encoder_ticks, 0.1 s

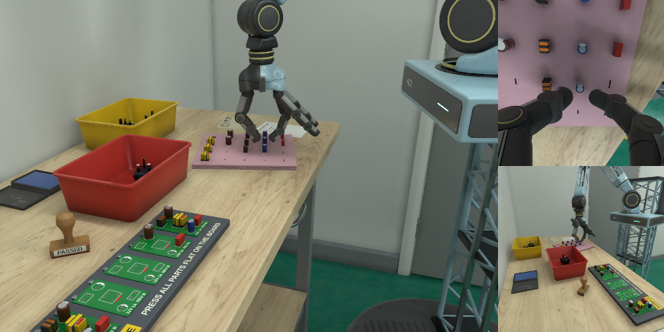R joints 49 36 38 133 -49 30 -150, 495 -126 63, -5 0 -100, -100 1 5, 19, tips 0 -22 176, 30 125 157, 0 20 178, -30 122 159. Torso joints 562. Camera 507 962 431, 2 -92 -39, -100 -2 0
2600,2457,2480,3556,1494,2387,345,19,0,-22,176,30,125,157,0,20,178,-30,122,159,562

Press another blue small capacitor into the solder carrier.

2598,2459,2478,3554,1492,2387,347,19,0,-22,176,30,124,157,0,20,178,-30,126,156,562
